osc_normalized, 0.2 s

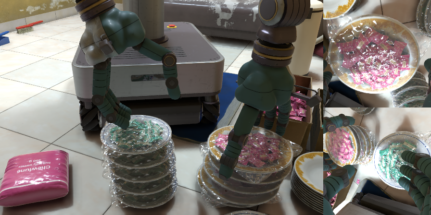R 609 -36 285, 14 43 -89, -4 -90 -44, 111, tips 0 -70 232, 37 69 235, 0 69 235, -37 69 235. L 667 221 172, -5 -5 -100, 71 -71 0, 202, tips 0 130 225, 37 -129 227, 0 -133 224, -37 -130 226. Camera 1294 -86 626, -88 11 -46, 12 99 0

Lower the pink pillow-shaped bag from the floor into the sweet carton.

[-0.057, -0.281, 0.002, -0.090, -0.049, 0.020, -0.43, 0.000, -0.073, 0.001, 0.000, 0.071, 0.001, 0.000, 0.071, 0.001, 0.000, 0.065, 0.001, 0.002, 0.000, 0.005, 0.000, 0.000, 0.000, -1.00, 0.000, 0.000, 0.000, 0.000, 0.000, 0.000, 0.000, 0.010, 0.006, 0.000, 0.000, 0.000]
